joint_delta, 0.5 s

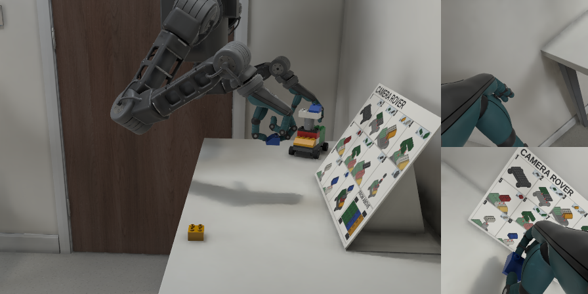R joints -31 19 52 136 58 -87 -24, 291 -477 140, 0 -3 -100, 99 14 -1, 17, tips 17 23 108, 18 65 109, 6 45 63, -10 43 56. L joints -27 11 -4 139 1 -74 11, 360 232 41, 1 0 -100, -100 0 -1, 96, tips 15 12 123, 21 -106 124, 4 -106 125, -13 -107 122. Torso joints 305. Base. Camera 359 -1556 449, -17 94 -29, 98 18 1

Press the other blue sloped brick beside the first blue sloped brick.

R566581332560529456520485t499504497i501492497m500499501r500500500 L500500500499500501500500 B500500500
